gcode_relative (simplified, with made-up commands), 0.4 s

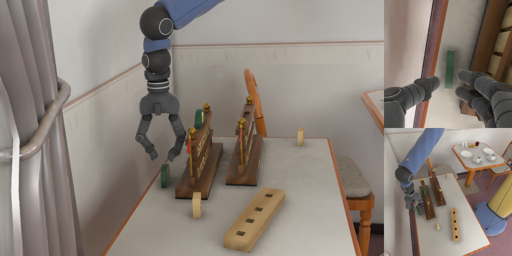R 932 -388 93, 0 0 -100, -99 16 0, 26, tips 0 -25 177, 15 24 178, -15 24 178. Base. Camera 978 854 541, -10 -95 -29, -99 12 -5

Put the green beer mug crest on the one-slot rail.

G91 G1 X-2.0 Y-2.6 Z-24.6 A-0.3 B-0.2 C-0.5 S25.9
